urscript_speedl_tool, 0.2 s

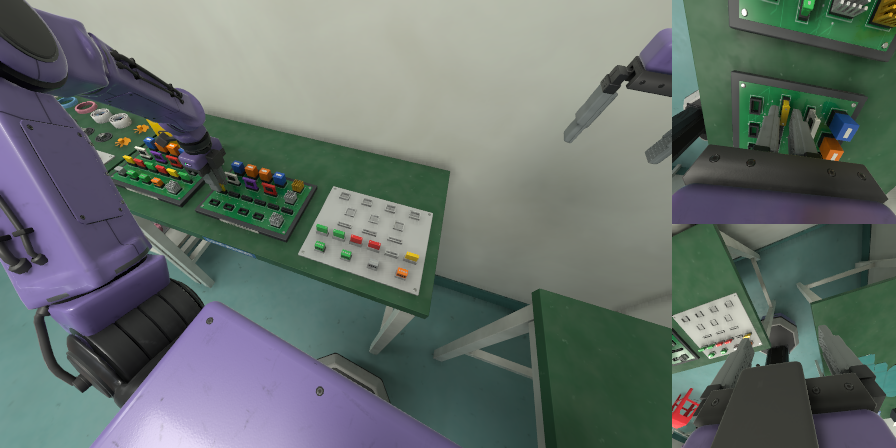R 405 221 304, 0 100 0, 89 0 -46, 94. L -329 494 488, 0 100 0, 35 0 94, 18. Camera 541, 0 82 58, 100 0 0

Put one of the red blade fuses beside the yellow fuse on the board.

speedl(in_tool([0.000, 0.000, 0.000, 0.00, 0.00, 0.00]), a=5) # right
rq_move(0) # right
speedl(in_tool([-0.137, -0.009, -0.064, 0.02, -0.01, 0.00]), a=5) # left
rq_move(206) # left
